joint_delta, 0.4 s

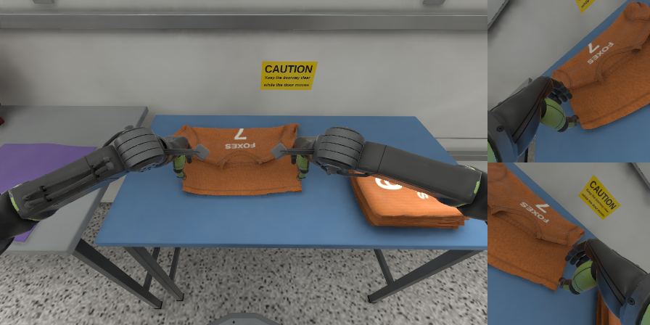R joints 69 46 -75 119 -142 81 -111, 499 -148 821, 8 1 -100, 100 3 8, 39, tips 15 20 124, 21 74 125, 4 74 125, -13 74 122, -28 76 109. L joints 57 46 -61 119 35 -83 61, 502 162 821, 10 -1 -100, -99 3 -10, 39, tips 15 -20 124, 21 -74 125, 4 -74 125, -12 -74 122, -27 -75 110. Torso joints 302. Base. Head 0 47. Camera 102 0 1270, 68 0 -73, 0 -100 0

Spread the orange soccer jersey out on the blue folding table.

R481495488525483528539500t500500500i500500500m500501500r499500501l500500500 L478493490522484469538501t500500499i500500500m500500501r500501500l500500500 B500500500 E499500
